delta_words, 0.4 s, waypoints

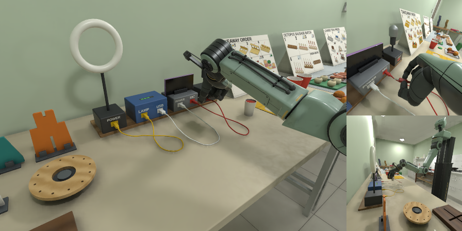R 123 302 720, -28 91 29, 68 -2 73, 0, tips 23 41 128, 26 67 131, 8 54 75, -13 51 67. Camera 378, 0 45 89, 100 1 0

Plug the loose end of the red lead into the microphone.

R right 62 down 32 away 83 tipaway 1 cw 13t501510496i501490494m500500500r500500500
